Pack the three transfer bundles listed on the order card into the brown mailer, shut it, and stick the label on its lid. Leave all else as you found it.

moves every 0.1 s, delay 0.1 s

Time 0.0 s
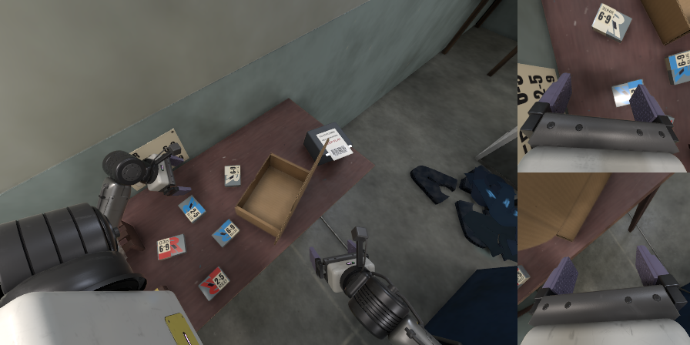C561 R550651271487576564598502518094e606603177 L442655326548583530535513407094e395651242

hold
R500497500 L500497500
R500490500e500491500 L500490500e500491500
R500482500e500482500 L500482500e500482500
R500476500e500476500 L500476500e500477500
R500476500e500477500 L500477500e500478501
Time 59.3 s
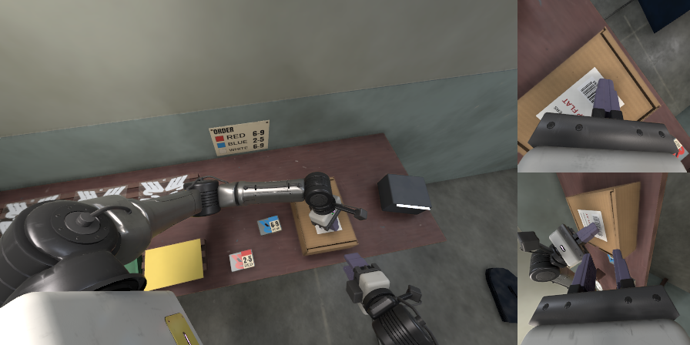C561 R564657264487564575511576436030e604609158 L561671292542585467438500422000e462647307

L483463529e487485524
L477465536e482483527
L477467535
L486479522
L495492507
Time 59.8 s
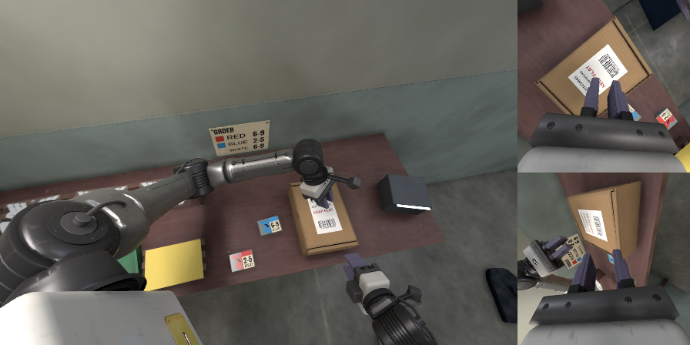C561 R564657265487564576511577437030e604609157 L552654307542585468438500421026e455640318

hold
hold
hold
hold
hold
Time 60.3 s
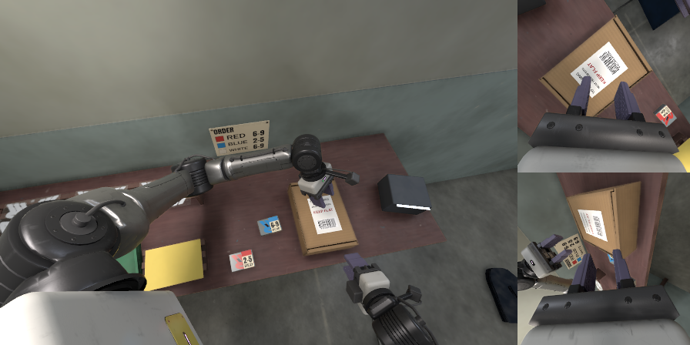C561 R564657265487564575511577437030e604609157 L552654307541585467438500422040e455640318

hold
hold
hold
hold
hold
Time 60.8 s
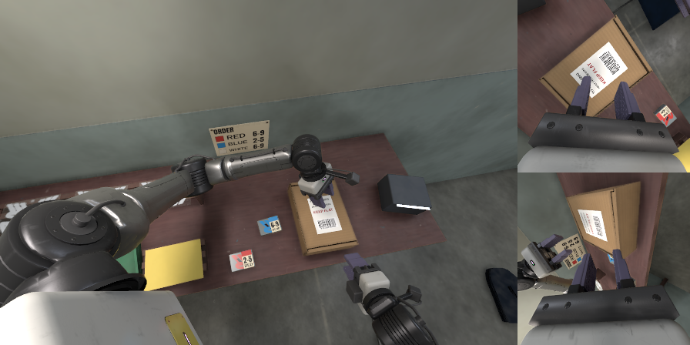C561 R564657265487564575511577437030e604609157 L552654307541585467438500422040e455640318

hold
hold
hold
hold
hold
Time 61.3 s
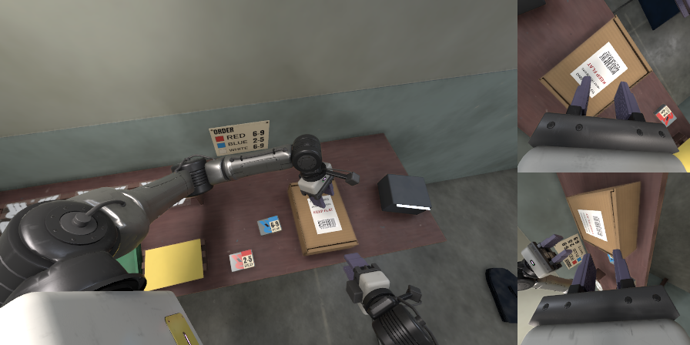C561 R564657265487564575511577437030e604609157 L552654307541585467438500422040e455640318

done
